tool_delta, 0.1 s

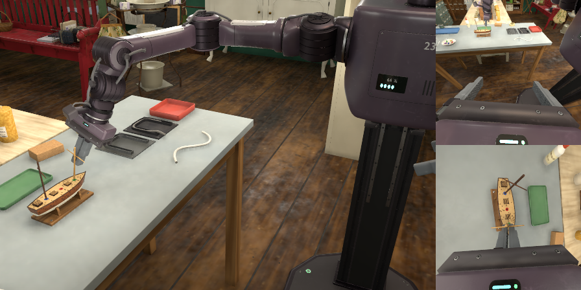R -346 521 896, -44 89 -8, -82 -36 45, 3. L 382 369 645, -68 55 49, 62 5 79, 110. Camera 642, 0 47 88, 100 0 0

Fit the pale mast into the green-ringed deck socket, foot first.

R498502504500500500497 L500500500500500500500
